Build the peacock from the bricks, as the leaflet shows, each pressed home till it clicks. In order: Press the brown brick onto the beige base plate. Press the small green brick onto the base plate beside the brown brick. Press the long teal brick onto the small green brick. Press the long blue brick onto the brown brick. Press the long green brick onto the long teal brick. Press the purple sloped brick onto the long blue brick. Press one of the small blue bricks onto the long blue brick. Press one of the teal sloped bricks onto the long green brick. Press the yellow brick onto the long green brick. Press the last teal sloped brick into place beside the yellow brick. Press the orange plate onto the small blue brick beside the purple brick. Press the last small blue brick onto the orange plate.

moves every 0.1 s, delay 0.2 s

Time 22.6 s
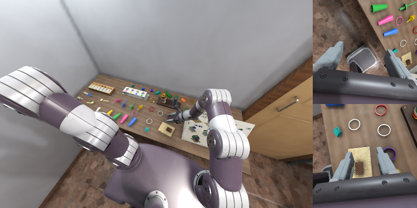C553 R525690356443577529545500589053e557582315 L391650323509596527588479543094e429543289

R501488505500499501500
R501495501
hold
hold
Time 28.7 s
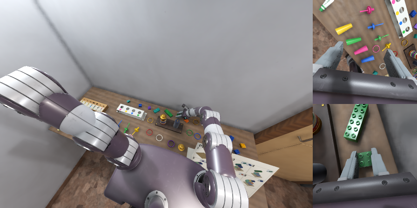C553 R549724380443577528544499590031e571628318 L391650323509596527588479543094e429543289

R498467497
R492455494
R485451489
R480450486499499501500
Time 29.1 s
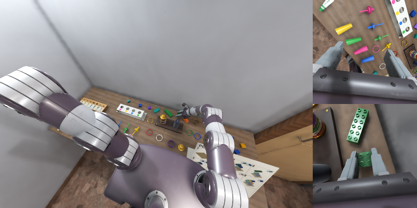C553 R549718379443577529544499590031e571620319 L391650323509596527588479543094e429543289

R477450484
R476452484
R476455484
R481463486
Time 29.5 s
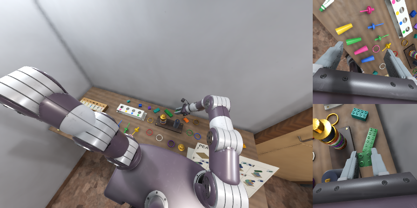C553 R541697375443577529544499590031e567596319 L391650323509596527588479543094e429543289

R486474489
R493486494
hold
hold
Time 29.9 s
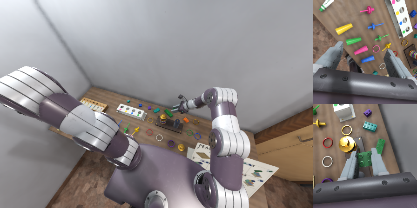C553 R533682370443577528544499590031e562580314 L391650323509596527588479543094e429543289

hold
B499500499
B492504490
B479511473
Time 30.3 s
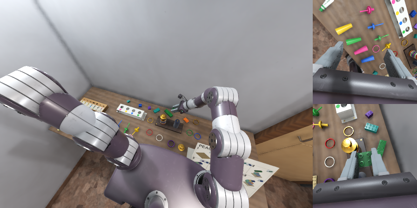C553 R532681369442577528543500590031e561579314 L391650323509596527588479543094e429543289

B466518456
B457522445
B453524440
B456523444
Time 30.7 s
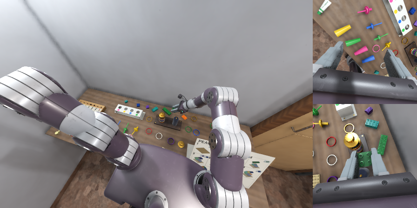C554 R531681368442577528543500590031e559579312 L390650322509596527588480543094e427543287

R501501502 B464519454
B477512469
B491505487
hold
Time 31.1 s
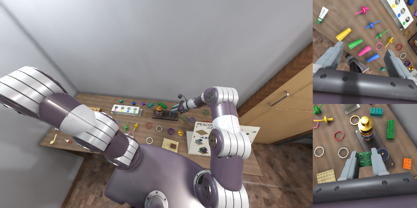C553 R533680370442577528543499590031e562579316 L392650324510596528588479543094e430543291

hold
hold
hold
R498498495
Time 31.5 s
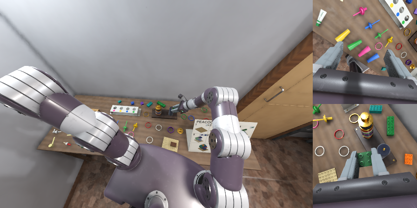C553 R532681369442577528543500590031e561579313 L391650323509596527588479543094e429543289

R499499483500499500500
R499500470500498500500
R498500458500497500500
R497499451500497500500
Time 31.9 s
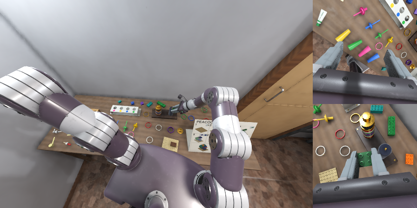C553 R532681367442577528543500590031e562578313 L391650323509596527588479543094e429543289

R497499448500496500500
R496501447499496500500
R496503448499496501500
R496507450499496501500
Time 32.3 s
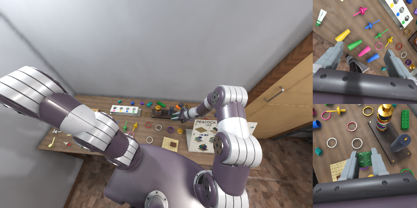C553 R531681347441577526539499592031e561571308 L391650323509596527588479543094e429543289

R495515453500496500500
R493524457500496500500
R493534466500497500500
R493541475500497500500
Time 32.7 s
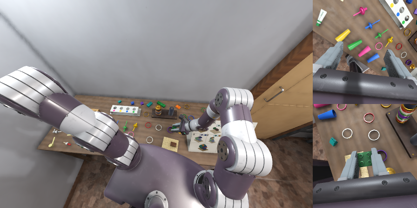C553 R528684326440577522534499594031e562571304 L391650324509596527588479543094e429543289

R493545484500497500500
R494545490500497499500
R496536494500498499500
R497525496
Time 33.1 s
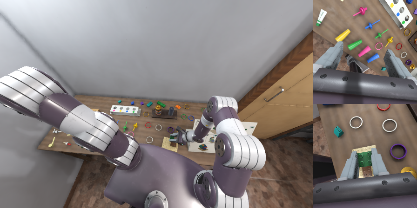C553 R524701315438576519529500596031e561588309 L391650324509596527588479543094e429543289

R499512498500499500500
hold
hold
hold
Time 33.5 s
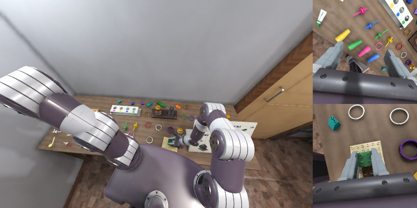C553 R523713313438577517527500596031e560600311 L391650323509596527588479543094e429543289

hold
hold
R501500500
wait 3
R490503502
R480507505
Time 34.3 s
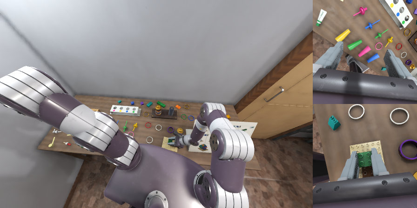C553 R523713313438577517526500596031e560600311 L391650323509596527588479543094e429543289

R484510504
R495511500
R501510499
R502508499
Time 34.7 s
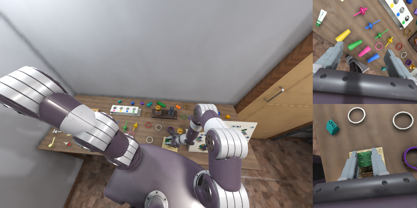C553 R517717315438577517526500597031e554603312 L391650323509596527588479543094e430543289

R501505500
R500503500
R500501499
hold
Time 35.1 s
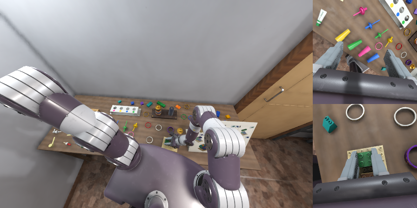C553 R517720315438577517526500596031e553607312 L391650323509596527588479543094e429543289

hold
hold
R501500499500501500500
R501501499 L501499499
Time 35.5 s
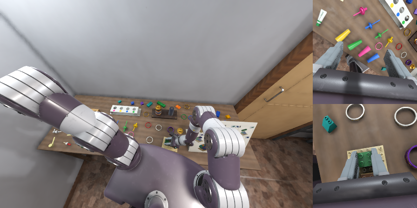C553 R517721315438577517526500596031e554608312 L391650323509596527588479543094e429543289

R501502499
R500503499
R500505500
R500507500
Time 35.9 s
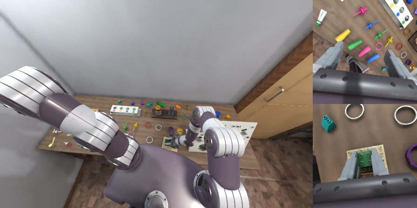C553 R517722315438577518527500596031e554608312 L391650323509596527588479543094e429543289

R499509500
R499510500
R499511500
R499512500
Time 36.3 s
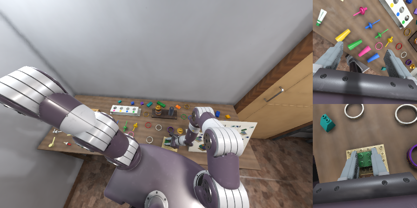C553 R517723316438577517527500596031e553610313 L391650324509596527588479543094e429543290

hold
hold
R500508500
R500505499
R501502499
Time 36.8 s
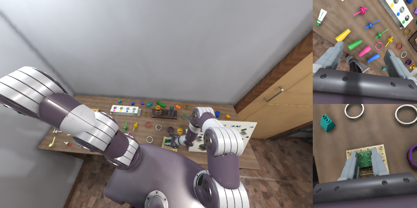C553 R517723316437576518527500596031e554610313 L391650324509596527588479543094e429543290

R501501499500500499513
hold
hold
R501501499
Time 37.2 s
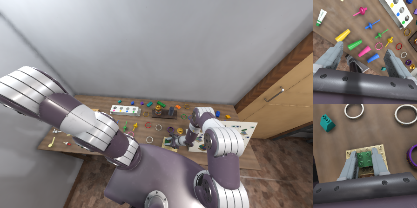C553 R517723315437576518527500596033e554610312 L391650323509596527588479543094e429543289

R501498500
R501487499e499487503 Le500500500
R502477498
R507472497
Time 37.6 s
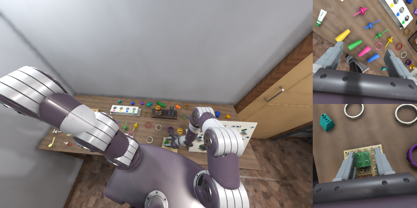C553 R517723315438576518527500596044e554610312 L391650323509596527588479543094e429543289

R512473496500500500500
R510483497
R504493498
hold
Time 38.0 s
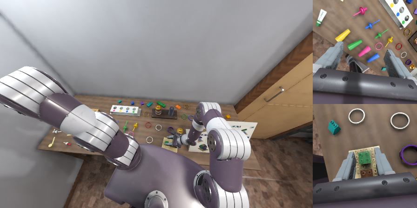C553 R520712314438577518527499596044e557599311 L391650323509596527588479543094e430543289

hold
R511488498500505500500 L511507510502504501460
R523475495501510500500 L522515521505508501460
R530467494501513501500 L530520529507511501472
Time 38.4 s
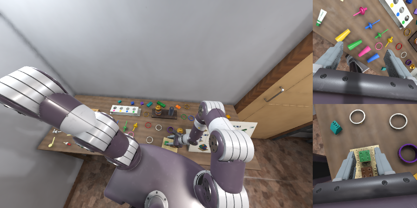C553 R520710314438577518527500596044e557597311 L391650323509596527588479543094e429543289

R534462493501515501500 L534523534508512502500
R536460493501516501500 L535525536508513502500
R536460493501516501500 L536525536508513502500
R535460492500516501500 L536524536509513502500
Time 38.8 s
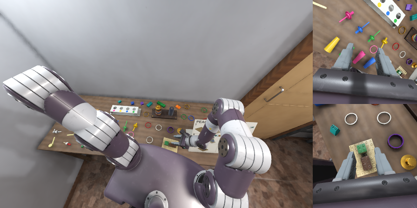C553 R532697312442576530544498590044e569585304 L403659335512593533593478528052e429547296

R536460492500516501500 L536524536509513502500
R536460492501515501500 L535524536509513502500
R536460492501516501500 L535524536509512501500
R536460492501516501500 L536524535508512501500
